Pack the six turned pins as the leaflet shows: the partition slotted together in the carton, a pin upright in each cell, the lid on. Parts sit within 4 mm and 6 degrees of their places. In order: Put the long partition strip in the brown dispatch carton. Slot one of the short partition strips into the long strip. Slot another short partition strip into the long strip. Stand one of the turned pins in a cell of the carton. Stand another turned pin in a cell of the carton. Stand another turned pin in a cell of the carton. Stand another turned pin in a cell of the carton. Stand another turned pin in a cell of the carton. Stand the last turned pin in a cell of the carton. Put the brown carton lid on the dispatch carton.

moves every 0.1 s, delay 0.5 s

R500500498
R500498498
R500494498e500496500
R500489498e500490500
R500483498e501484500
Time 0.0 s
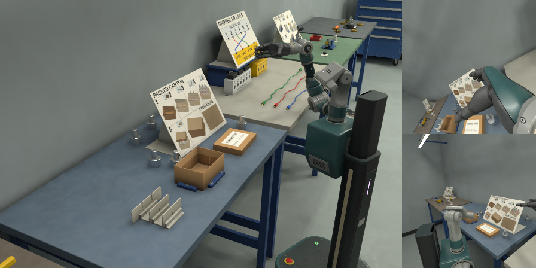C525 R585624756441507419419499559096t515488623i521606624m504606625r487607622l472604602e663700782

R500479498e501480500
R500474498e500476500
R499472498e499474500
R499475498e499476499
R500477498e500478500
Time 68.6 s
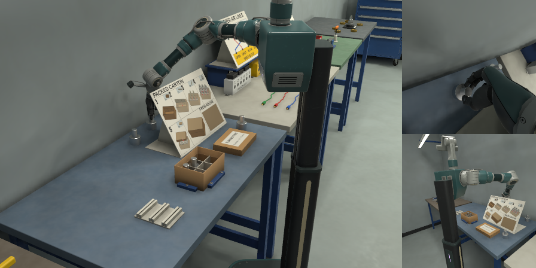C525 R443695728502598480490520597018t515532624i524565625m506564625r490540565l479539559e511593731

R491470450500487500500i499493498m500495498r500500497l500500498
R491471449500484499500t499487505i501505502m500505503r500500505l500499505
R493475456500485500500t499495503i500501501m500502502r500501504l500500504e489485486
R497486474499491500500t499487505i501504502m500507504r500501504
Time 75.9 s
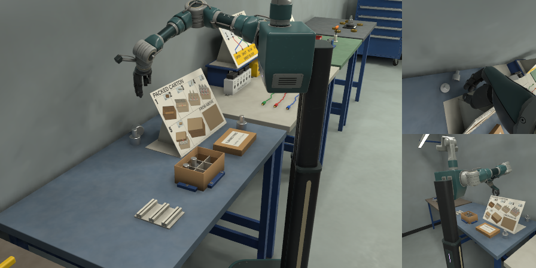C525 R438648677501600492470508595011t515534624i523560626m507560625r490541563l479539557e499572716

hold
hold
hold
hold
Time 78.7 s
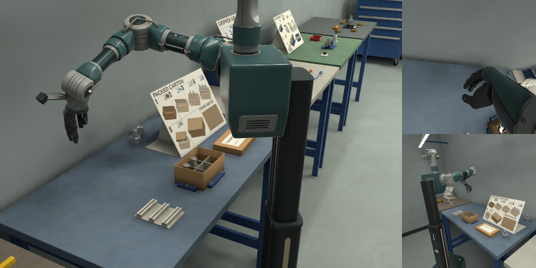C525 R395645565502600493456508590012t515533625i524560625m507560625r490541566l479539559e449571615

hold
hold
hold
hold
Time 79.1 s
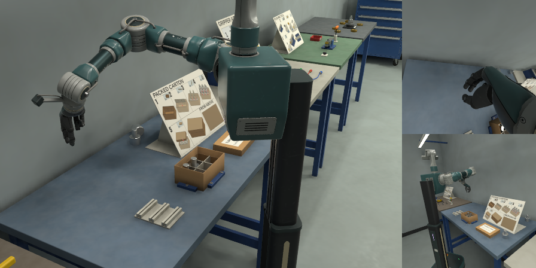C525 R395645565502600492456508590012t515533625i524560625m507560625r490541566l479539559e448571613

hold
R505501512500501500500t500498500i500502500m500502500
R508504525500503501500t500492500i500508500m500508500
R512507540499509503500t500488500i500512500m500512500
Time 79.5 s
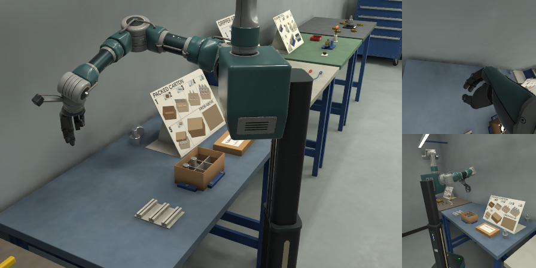C525 R394645564502600493456508590012t515533625i524560625m507560625r490541566l479539559e448571613

R515508548499514504500
R516509552499518505500
R516510552500519506500
R516510551500519506500
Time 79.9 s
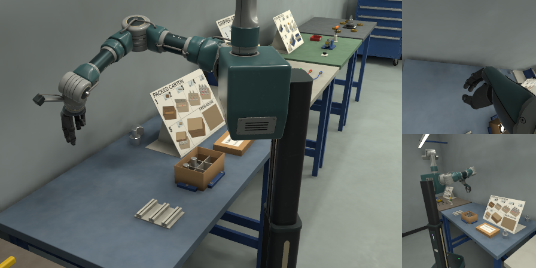C525 R396646569502600493458507590017t515531625i524562625m507563625r490541566l479539559e450571617

R516510551501519506500
R516511552501519505500
R516511552501519505500e525507525
R516511551502519506500e525507523
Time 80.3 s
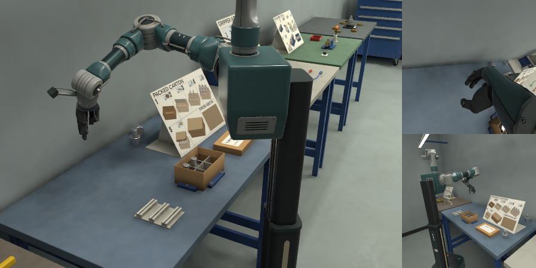C525 R401649589493599492479507597036t515521625i524572625m507572625r490541566l479539559e459574631

R515511551502519506500e523507519
R515513551503519505500
R515512551503519505500
R516513551503519505500
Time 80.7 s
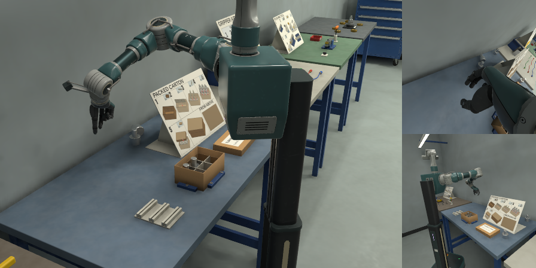C525 R407654611483598495505506600036t515521625i524572625m507572625r490541566l479539559e470577643

R515513550504519505500
R515514550504519505500
R514515549504519505500
R514516550505519505500
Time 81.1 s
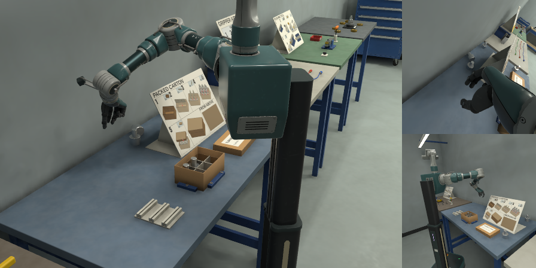C525 R413659632475597504530504595036t515521625i524572625m507572625r490541566l479539559e479580650

R514517549505519504500
R514518549505519504500
R514520548505519504500
R513523545505515503500
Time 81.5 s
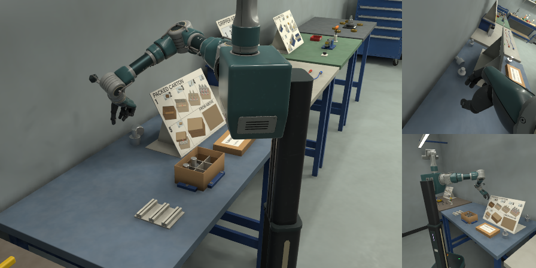C525 R419665653471595516554503584036t515521625i524572625m507572625r490541566l479539559e487584654

R511526540504511502500
R509525529502506501500
R506522517
R503515507
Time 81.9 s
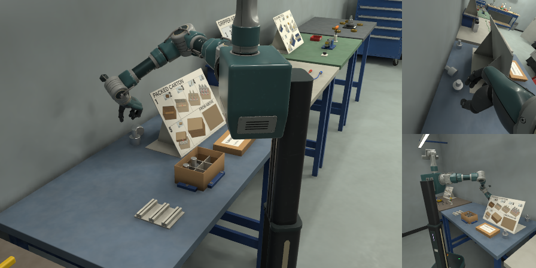C525 R424673674472592529575501567036t515521625i524572625m507572625r490541566l479539559e489588655

R502509501
R501504499
R501502498
hold
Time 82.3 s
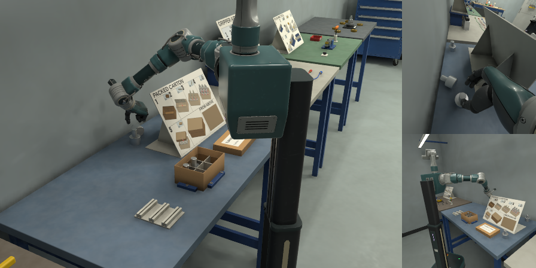C525 R428684687475590535581500558036t515521625i524572625m507572625r490541566l479539559e486592654

hold
hold
R500505499t500503500i500499500m500499500
R499511499501500500500t500508498i499497499m500497499r500500499l500500499
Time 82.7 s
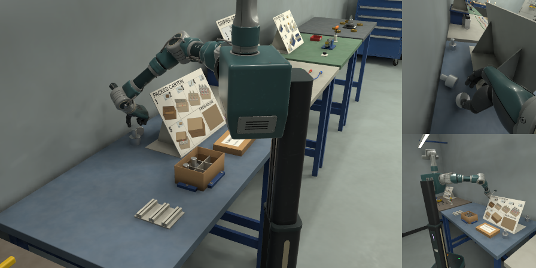C525 R428687688474590535581500559036t515521625i524572625m507572625r490541566l479539559e485593653

R498515499t500503500i500499500m500499500r500499500l501500500
R498514499t500507498i499496499m500497499r500500499l500500499
R500513499t500499501i500499501m500499501r500500501l500500501
R501510499t500503500i500494500m500493500
R502505499t500501501i500492501m500491501
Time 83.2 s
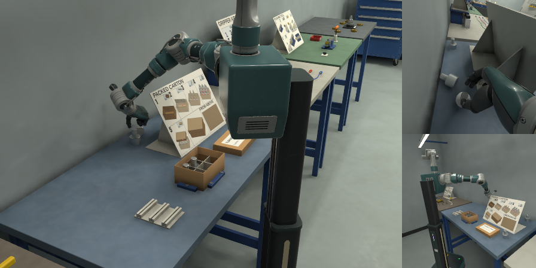C525 R428689688475590535581500559032t515524624i524571625m507571625r490541566l479539559e483595652

Rt500504500i500495500m500495500
Rt500504500i500495500m500501500
Rt500506498i500495498m499496498r500500499l500500499
Rt501518494i499489497m499489496r500500497l500500498
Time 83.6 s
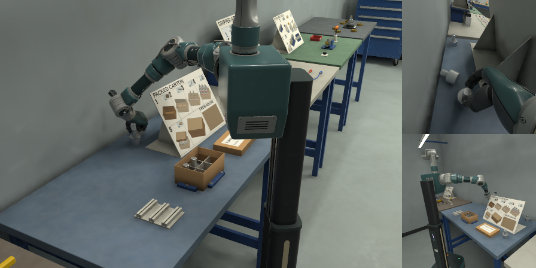C525 R427695688475590535581500559026t515527624i523568626m507568625r490540566l478539560e480598650

R502495497l501500497
R503489492i498490497m500491497r500500497
R507482482500502500500t502519493i498490496m500491496r500500497l501501497
R513478469500504500500t504520493m500490496r500500497
R519476458500509500500t504521493i498490496r500500497l500500498
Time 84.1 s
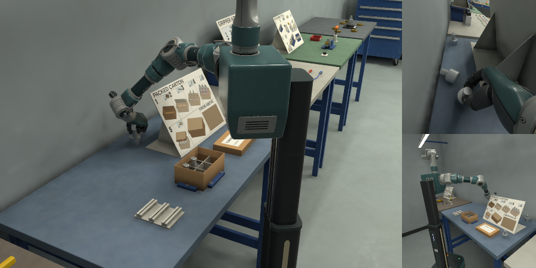C525 R427696688475590535581500559017t515530624i524562625m506563625r490540565l478539559e480598650

R522477455500514500500i498489496m499489495r500500497l500500498
R524479456500517500500m499490495l500500498
R526482458500518500500t503520494i498490497m499490496r500501497l500501498
R530483460500518500500t503519494m500491496l500501498
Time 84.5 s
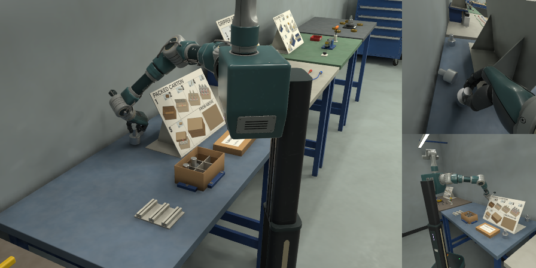C525 R429691682476590536582500557016t514531624i524561625m506562625r490540561l479540555e483595652

R533483461500518500500
R538483464500516500500t503517494m500492496r499501499l500501499
R540484466500513500500t503516495i499491497m500492497l500501499e513494507
R544486470500509499500r500501499
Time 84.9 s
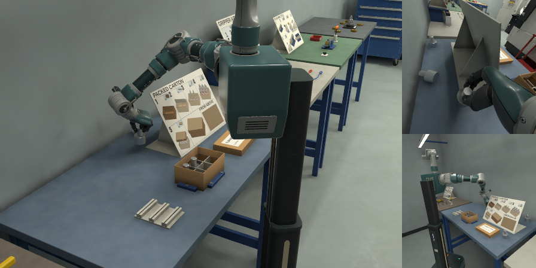C525 R438683664483590540592500538016t515530624i524561625m506562625r490540558l479540553e486592653

R545488472500506499500i498492497r500501499
R548489475t503516495i498492497
R549489477
R550490479500498499500
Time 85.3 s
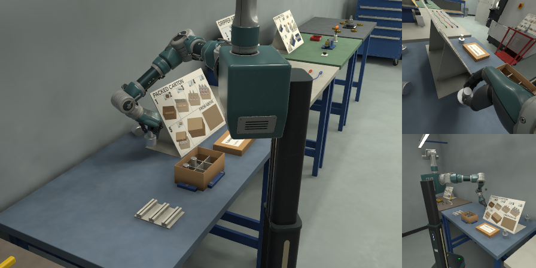C525 R452677650491590543598501518017t515530624i524561626m506562625r490542557l478542551e491591656

R550491480500496499500
R551493482500495500500
R551493483500495500500
R546495485499496500500
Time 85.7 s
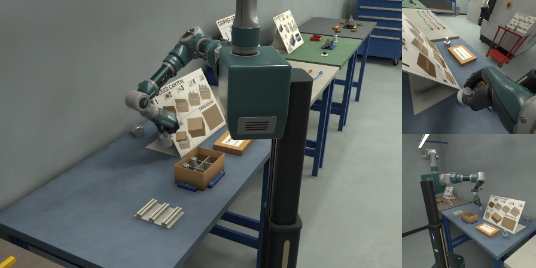C525 R470673640494590543599501513017t515530624i524561625m506562625r490542556l478542551e500590659

R537497488499497499500
R524500492
R511502495
R503503498501500500500
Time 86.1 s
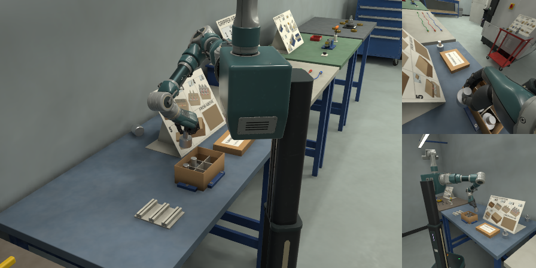C525 R490671633490590543598501520017t515530624i524561625m506562625r490542556l478542551e510590661

R500502499
R501500498
hold
hold
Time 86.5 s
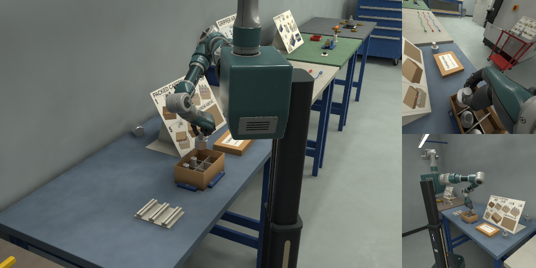C525 R501671629490590542597501523017t515530624i524561625m506562625r490542556l478542551e513590662

hold
hold
hold
hold
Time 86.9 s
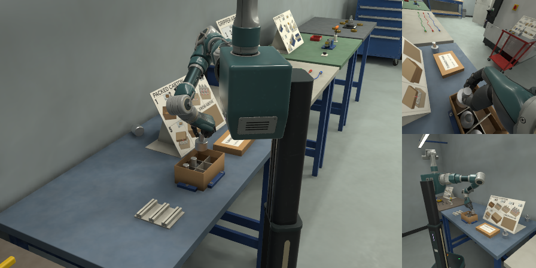C525 R501672629490590543597501523017t515530624i524561625m506562625r490542556l478542551e512590662

R500499499
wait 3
R500503501498500499500
R498509504496500498500
R498515505
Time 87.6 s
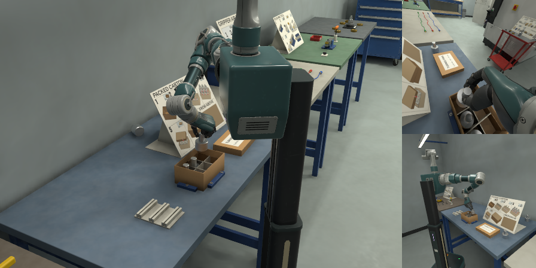C525 R500672630490590542597500523017t515530624i524561625m506562625r490542556l478542551e512590662

R499518503
R500520500
R501520499
R501521499
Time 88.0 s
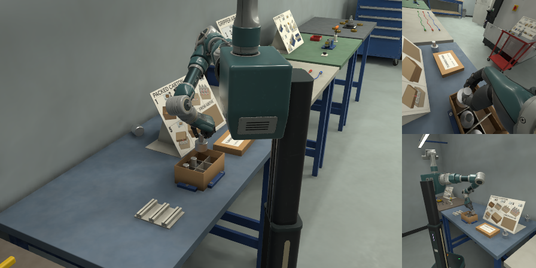C525 R500675630491591540597500523017t515530624i524561625m506562625r490542556l478542551e513590662

R501523499
R501523499
R501522499t502512496i499494498m500494497
R501514499t501504499i500498499m500498499
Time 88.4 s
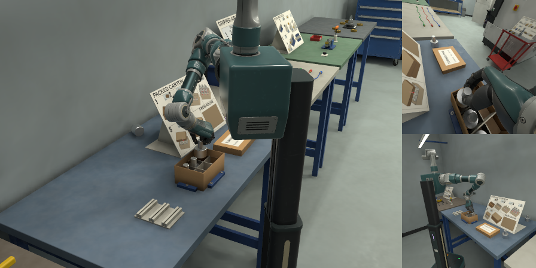C525 R499683632491592539597499523017t515530624i524562625m506562625r490542556l478542551e508593661

R502505499t500499500i500501500m500501500
Rt500499500i500502500
Rt499499500i500502500m500502500
Rt500499500i500503500m500503500
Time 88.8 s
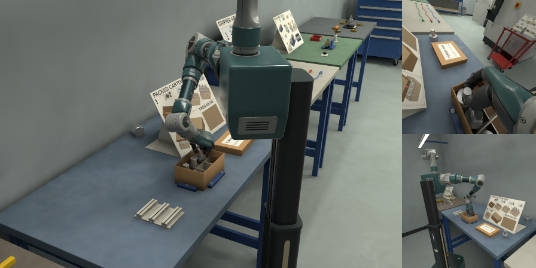C525 R499694632491592539597499523017t515530624i524562625m506562625r490542556l478542551e501597659

Rt500496500i500505500m500506500r500499501l500499501
Ri500506500r500497503l500500503
Ri500507500r500498506l500499504
R500494500t499500500l501497504
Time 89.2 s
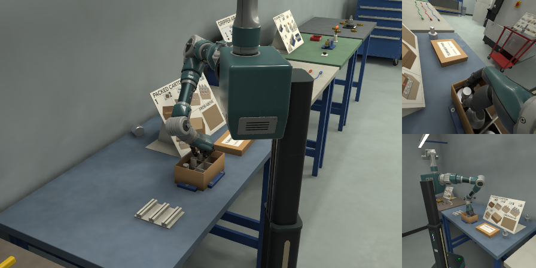C525 R500695631491592539597500523021t516527624i524563625m506563625r490542556l478542551e500598658

R498485500t500501500i500506501l501498505
R487480501t500496500i500511501m500505500r500500502
R468482502502501499500t500490500i500516500m500511500r500500502
R450487505504502497500t501481500i500515500m500516500r500500502l500500502
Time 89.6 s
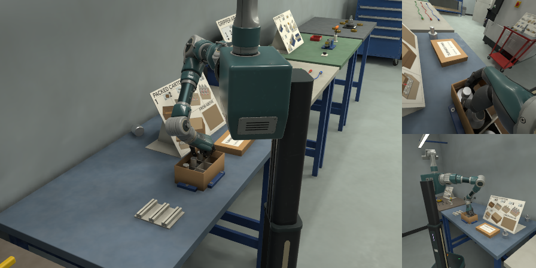C525 R499695631491592539597499523029t515524624i523566625m507569625r490540559l478541554e500598658

R441492506506503495500t501479500m500513500r500500502
R441493508507504493500t500489500r500500502
R442493509508505493500t500497500
R445494512511503493500
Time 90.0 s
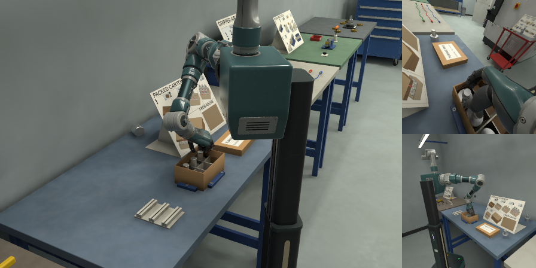C525 R494688632492592539597499522038t514524624i523578626m507574625r490540563l479539558e502595659

R447495515514499493500
R450497520516495493500
R453498526515493494500
R459500534514491497500
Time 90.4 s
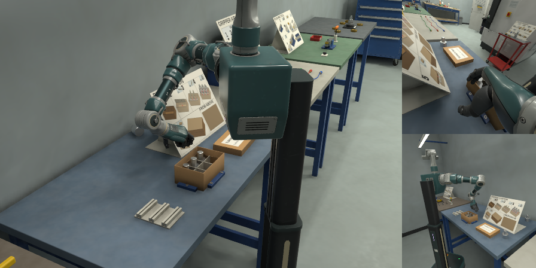C525 R471685637503588547598488516067t515505624i523587625m507587625r490540565l478539560e488598654

R466502541511490500500
R474505547509488502500
R481507551506486504500
R486508553504485507500
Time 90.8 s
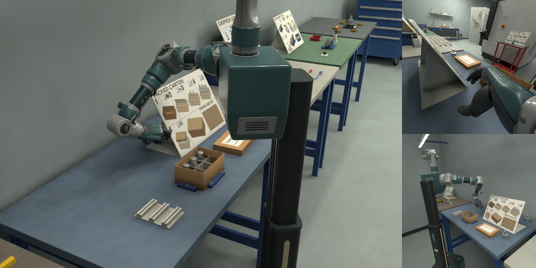C525 R450684646510577563595474516066t515506624i523587625m507587625r490540566l478539560e472602643

R489509555503485509500e512496511
R491510555501485511500e514498513
R492511555500486511500e520503515
R493512554498489510500e519507513
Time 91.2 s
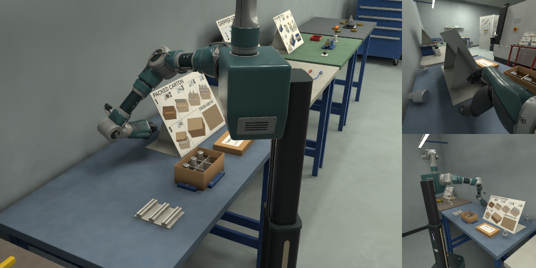C525 R438685664500568573592472526066t515506624i523587625m507587625r490540566l478539560e469604640

R492512554496493507500
R491511549496496505500
R491510539497497503500
R494509525499498502500
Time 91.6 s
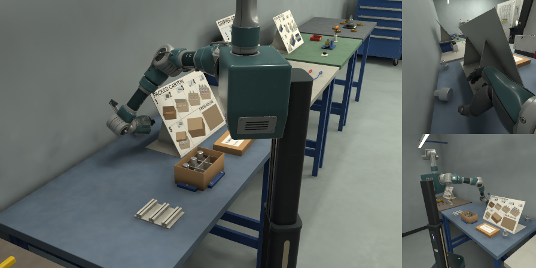C525 R433690687477565573589484543066t515506624i523587625m507587625r490540566l478539560e475604645

R499507511
R502505502
R503502499
R502501499
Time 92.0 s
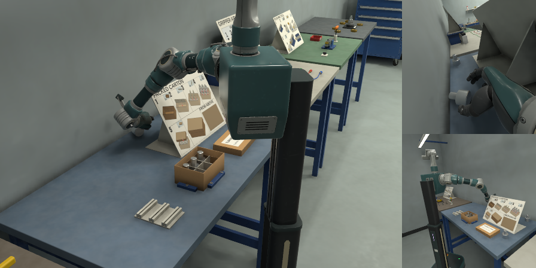C525 R429695706468566568587492548066t515506624i523587625m507587625r490540566l478539560e477608645

hold
hold
hold
hold
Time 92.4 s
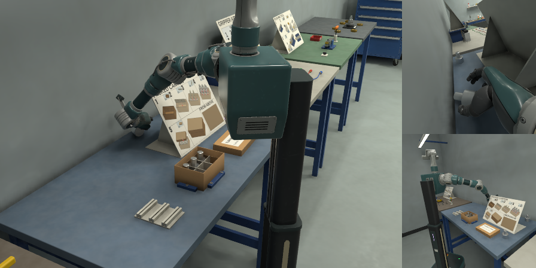C525 R428698710467566568587493549066t515506624i523587625m507587625r490540566l478539560e476611643

hold
R502498499
R502497499
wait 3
R502505499t500503500m500499500
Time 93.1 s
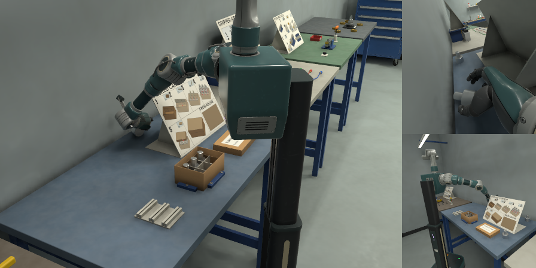C525 R428698710467566568587493549066t515506624i523587625m507587625r490540566l478539560e476611643

R502511499500499500500t500508500i500497500m500497500r500500499l501500499
R501515499t500502500i501500500m500499500r500500501l501500500
R501513499i500498500
R501511499r500500501
R502508498i500499500
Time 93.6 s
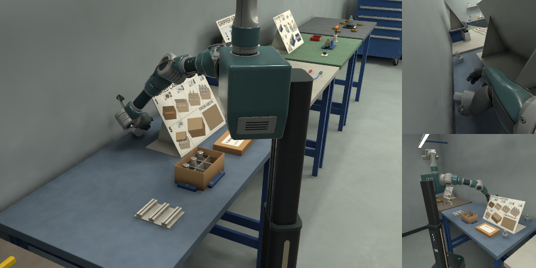C525 R428698710467566568587493549066t515506624i523587625m507587625r490540566l478539560e476612643

R502504498
hold
hold
Rt500503500i500498500m500497500
